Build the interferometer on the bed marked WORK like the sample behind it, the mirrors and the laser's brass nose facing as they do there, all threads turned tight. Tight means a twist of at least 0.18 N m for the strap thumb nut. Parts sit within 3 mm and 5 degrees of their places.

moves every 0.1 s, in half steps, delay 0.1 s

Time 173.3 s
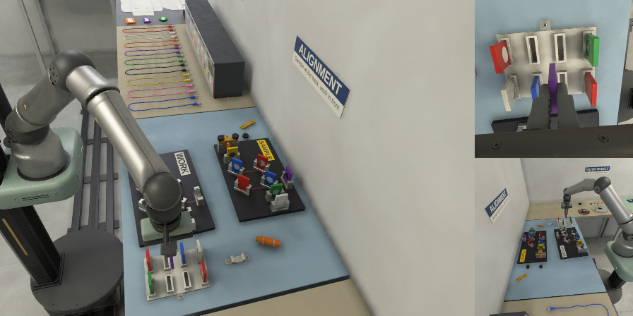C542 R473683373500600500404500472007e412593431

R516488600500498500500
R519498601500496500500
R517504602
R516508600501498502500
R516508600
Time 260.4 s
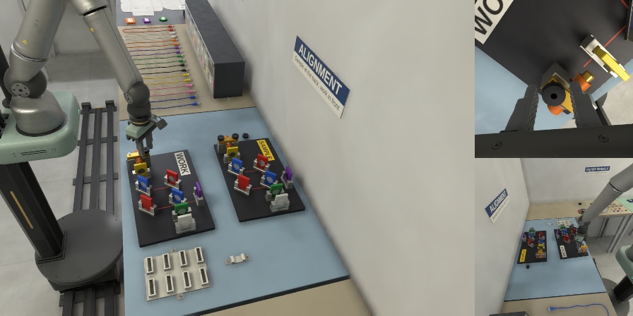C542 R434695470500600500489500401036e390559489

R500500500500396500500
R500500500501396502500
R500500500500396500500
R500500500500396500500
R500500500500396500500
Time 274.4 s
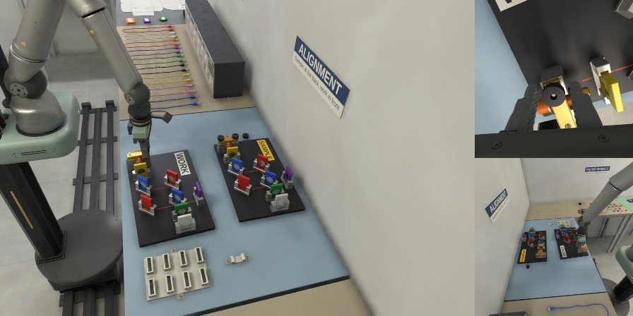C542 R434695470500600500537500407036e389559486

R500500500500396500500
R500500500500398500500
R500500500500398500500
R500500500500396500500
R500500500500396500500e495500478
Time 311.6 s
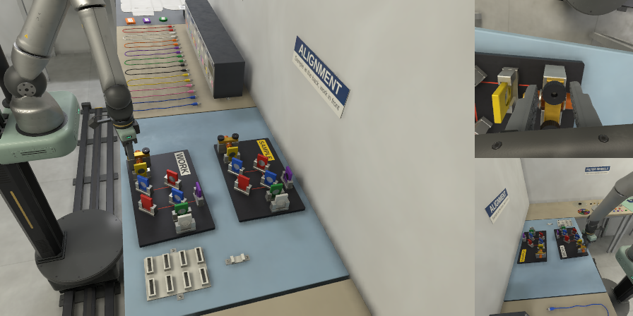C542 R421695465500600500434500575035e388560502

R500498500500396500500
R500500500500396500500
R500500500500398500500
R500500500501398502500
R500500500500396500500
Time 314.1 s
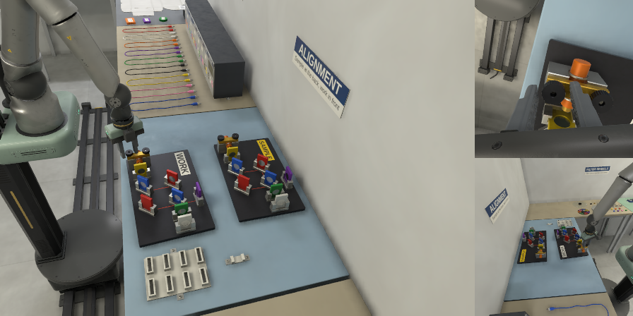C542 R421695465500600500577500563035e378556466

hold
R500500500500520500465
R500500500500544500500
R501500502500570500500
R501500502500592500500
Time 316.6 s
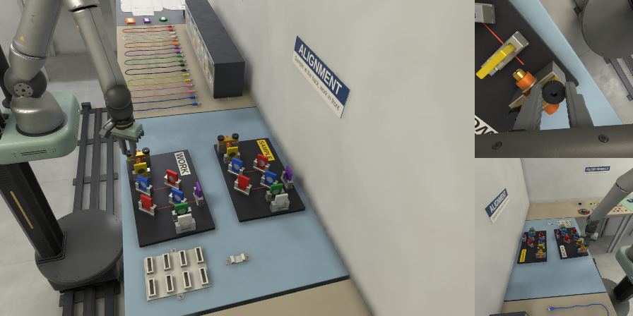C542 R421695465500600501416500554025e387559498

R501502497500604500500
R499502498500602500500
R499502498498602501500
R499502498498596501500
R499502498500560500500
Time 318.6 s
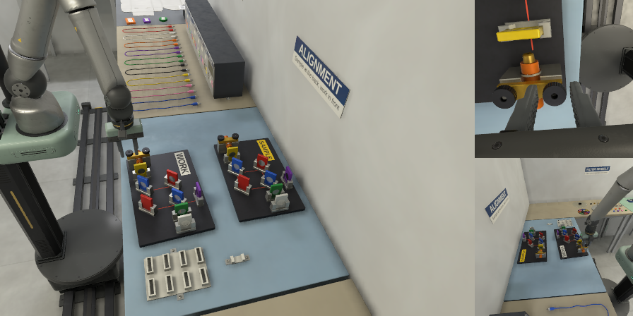C542 R421695465500600500420500440036e385557489

R500500500500396500500
R500500500500396500500
R500500500500398500500
R500500500500398500500
R500500500500398500500
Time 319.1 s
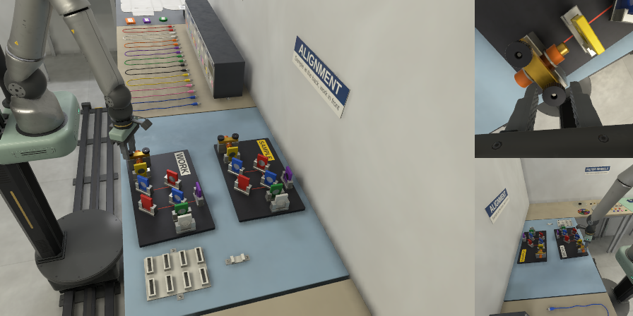C542 R421695465500600500498500400036e383556482

R500500500500398500500
R500500500500398500500
R500500500500398500500
R500500500500398500500
R500500500500396500500
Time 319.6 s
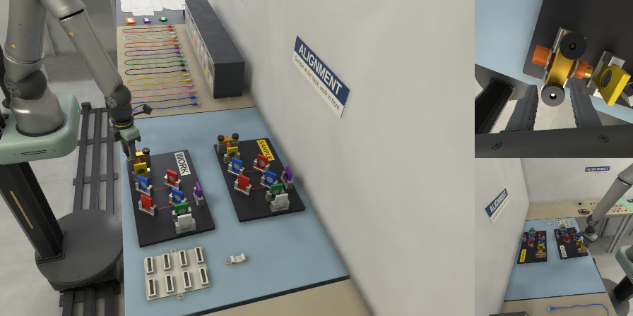C542 R421695465500600500583500444036e381556475

R500500500500396500500
R500500500500398500500
R500500500500398500500
R500500500500398500500
R500500500500404500500
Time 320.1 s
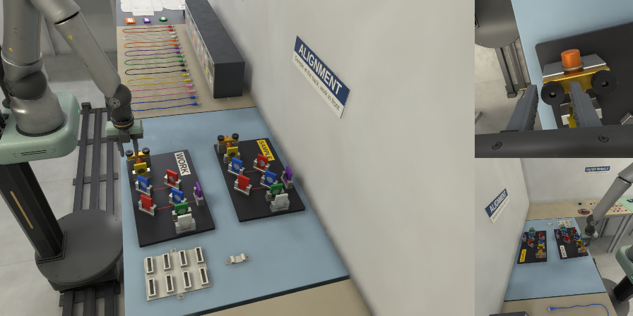C542 R421695465500600500592500539036e379557467

R500500500500442500500
R498500501500482500500
hold
R500500500
R500500500500504500464
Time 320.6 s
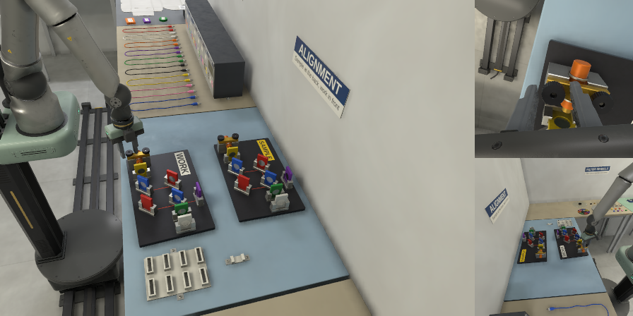C542 R421695465500600500579500562036e378557465

R500500500500520500500
R500500500500542500500
R500500500500568500500
R500500500500590500500e508496531
R500500500500600500500
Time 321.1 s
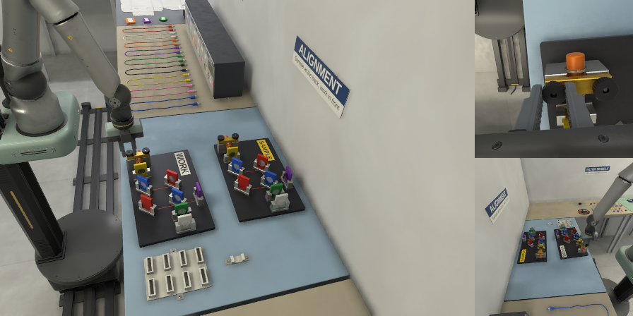C542 R421695465500600500600500506025e379556470

R502500499500604500500
R502500499500602500500
R502500499500602500500
R502500499500602500500
R502500499500602500500
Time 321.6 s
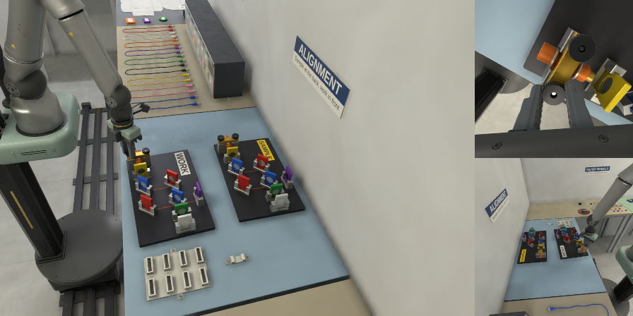C542 R421695465500600500559500420025e381556477

R502500499500602500500
R502500499500602500500
R502500499500602500500
R502500499500602500500
R502500499500602500500
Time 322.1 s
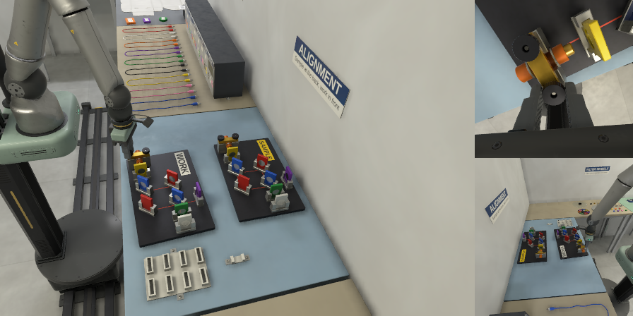C542 R421695465500600500475500403025e383556483

R502500499500604500500
R502500499500604500500
R502500499500602500500
R502502499500602500500
R502502499501602502500
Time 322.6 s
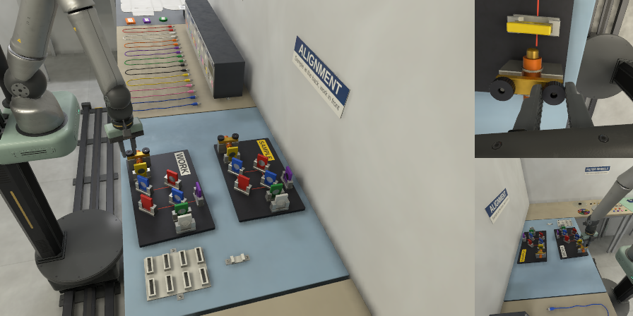C542 R421695465500600500405500469025e385557491

R502502499500602500500
R502502499500602500500
R502502499500602500500
R502502499500602500500
R502502499500602500500
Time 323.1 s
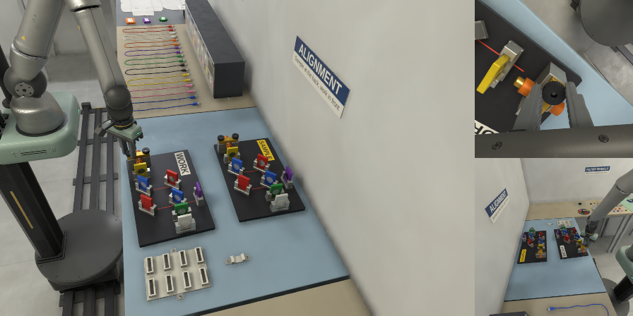C542 R421695465501600500422500563025e388560500

R502502499500602500500
R502502499501602502500e518520549
R502502499501596502500
R502502499500558500500
R502502499500518500500
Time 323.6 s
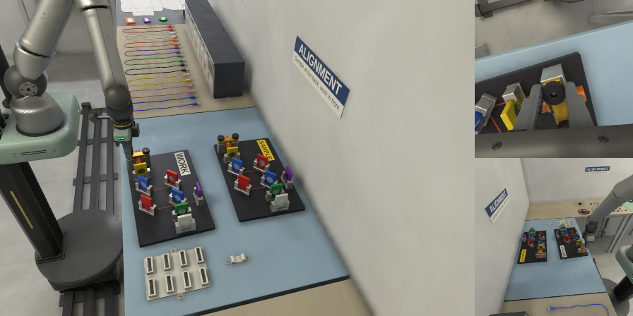C542 R421695465500600500495500600025e391564510

hold
R502502499500500500500
hold
R500500500
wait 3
R500500500500484500511
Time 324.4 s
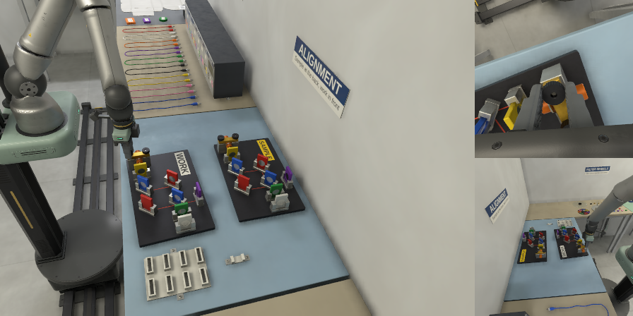C542 R421695465500600500495500600025e391564510

R500502500500464500500
R500502500500434500500
R500500500500410500500
R500498500500400500500
R500498500500398500500
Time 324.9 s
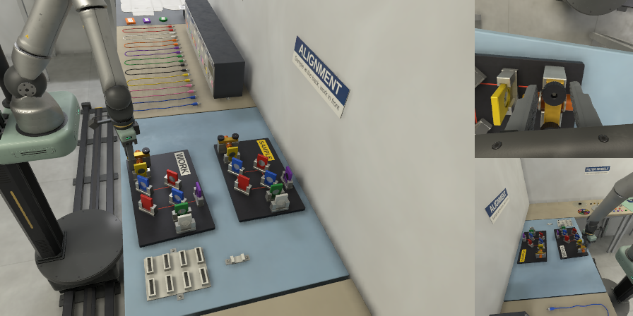C542 R421695465500600500428500569036e389561503

R500500500500396500500
R500500500500398500500
R500500500500398500500
R500500500500398500500
R500500500501398502500
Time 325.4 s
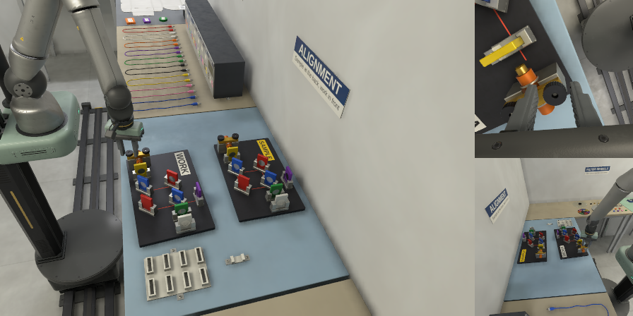C542 R421695465500600500403500477036e386558493

R500500500500398500500
R500500500500398500500
R498500501500398500500
R500500500500398500500
R500498500501398502500
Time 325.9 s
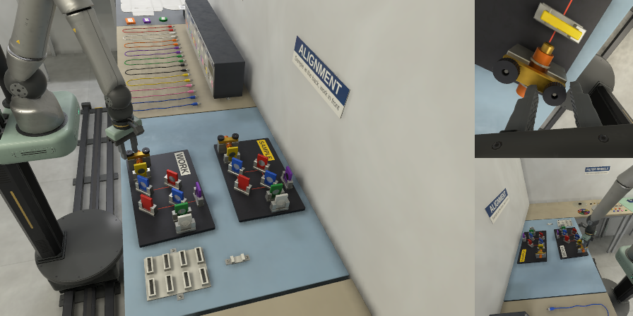C542 R421695465500600500457500410036e384556485

R500500500501398502500
R500500500500398500500
R499500498500398500500
R500500500500398500500
R500500500502400499500
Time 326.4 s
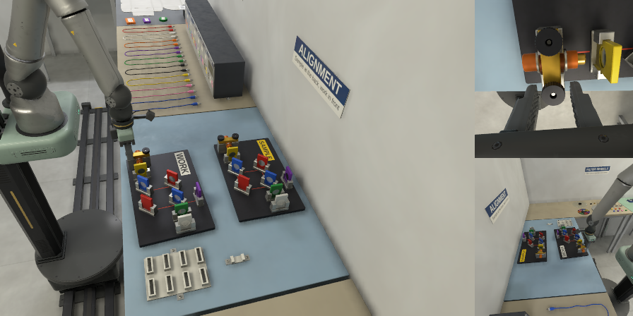C542 R421695465500600500553500415036e382556478

R500500500500398500500
R500500500500398500500
R500500500500398500500
R499500498500398500500
R500500500500398500500
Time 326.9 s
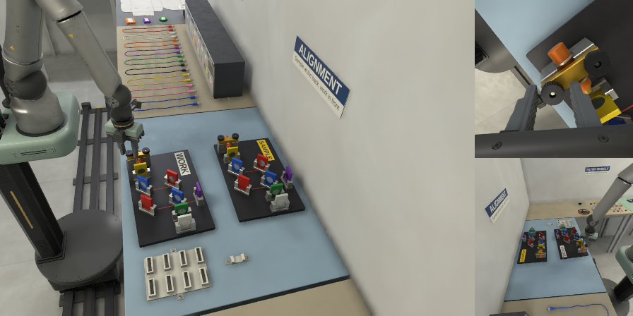C542 R421695465500600500600500507036e380556471

R501500502500398500500
R500500500500406500500
R500500500500442500500
hold
hold
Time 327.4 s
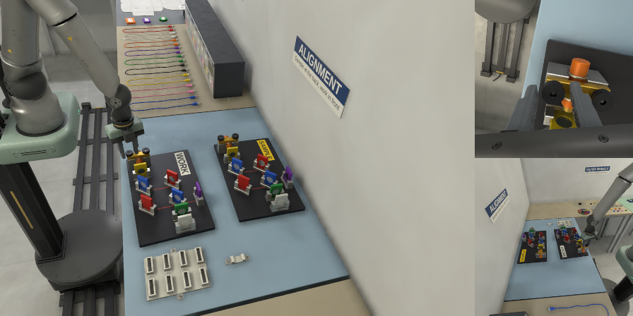C542 R421695465500600499581500559036e378557466

R500500500500520500485
R500500500500544500500
R500500500500570500500
R500500500500590500500
R501500502500600500500
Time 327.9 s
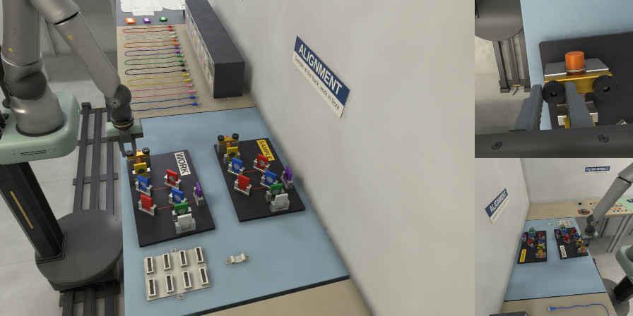C542 R421695465500600500599500513025e379556470

R501500502500602500500
R501500502500602500500
R503500501500602500500
R503500501500602500500
R503500501500602500500
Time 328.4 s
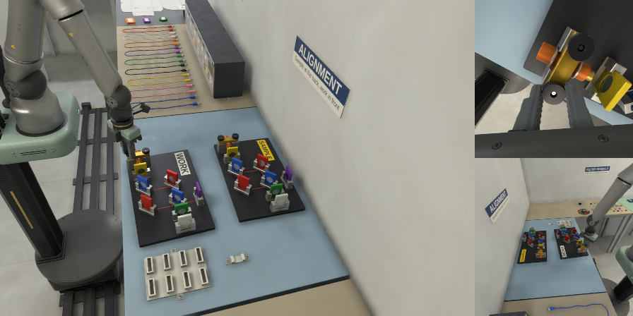C542 R421695465499600500558500418025e381556476

R503500501500602500500e508500531
R503498501499602498500
R503498501499602498500
R502498499500602500500
R504498499500602500500
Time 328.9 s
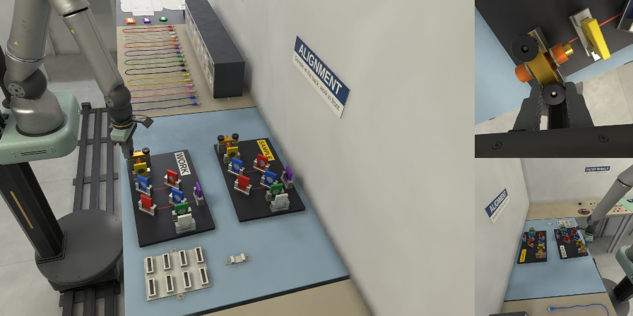C542 R421695465500600500473500404025e383556484

R504498499500602500500
R504498499500602500500
R502498499499602498500
R502498499497602499500
R502498499498602501500
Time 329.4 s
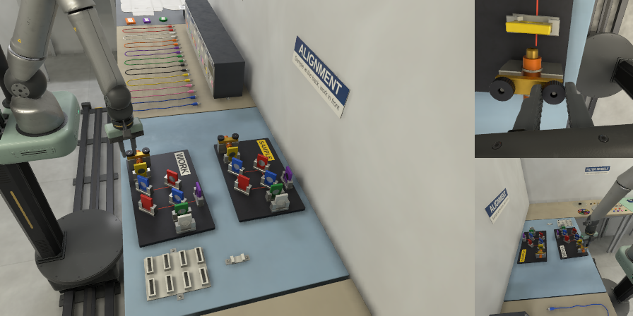C542 R421695465500600500402500479025e385557491

R501498497500602500500
R501498497500600500500
R501498497500602500500
R501498497500602500500
R502500499500602500500
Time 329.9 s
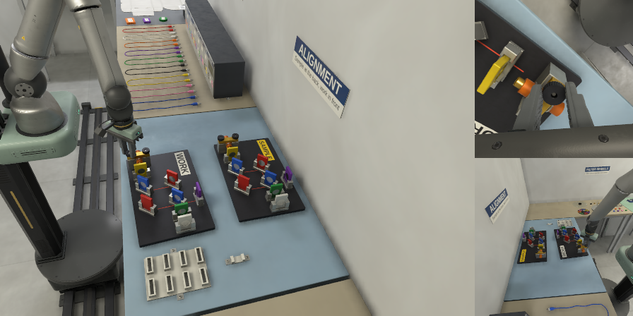C542 R421695465500600501428500569025e388560500

R502500499498600501500
R502500499498582501500
R502500499500562500500
R500500500500542500500e507510523
R499500498500530500500
